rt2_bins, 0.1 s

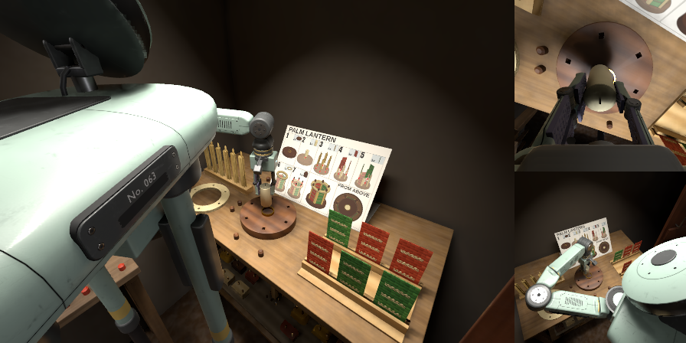R 534 -184 129, 1 1 -100, -10 -100 -1, 39. Base. Camera -148 -327 631, 83 21 -52, 20 -98 -7

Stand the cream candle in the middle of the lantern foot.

0 126 128 127 128 128 128 253 128 128 128
